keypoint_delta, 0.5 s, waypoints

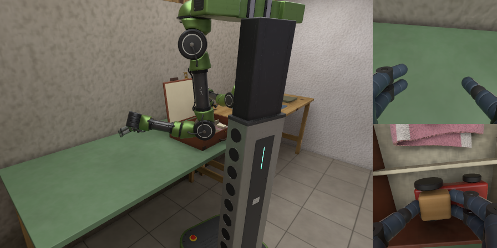R 192 591 1739, 0 100 0, -68 0 -73, 35, tips 0 -26 144, 12 26 146, -12 26 146. L -330 505 1203, -59 59 55, 69 2 72, 74, tips 0 46 146, 12 -45 147, -12 -45 147. Base. Camera 665, 1 35 94, 100 -2 0

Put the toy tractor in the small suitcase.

R501508500489499490509499512t500511497i500491497m500488497 L500500500503500503497500497t500500500i500500500m500500501 B500500500
